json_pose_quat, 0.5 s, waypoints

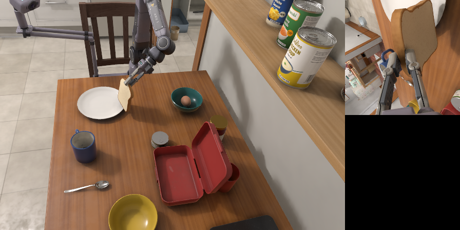R 339 -97 146, 17 -71 -69, -15 67 -73, 9. Camera 1109 -189 779, -65 25 -72, 24 96 11
{"arm": {"position": [0.339, -0.097, 0.146], "rotation": [0.047, -0.104, 0.913, -0.392], "gripper": 0.009}}

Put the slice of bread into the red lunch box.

{"arm": {"position": [0.461, -0.057, 0.177], "rotation": [0.161, -0.363, 0.844, -0.361]}}
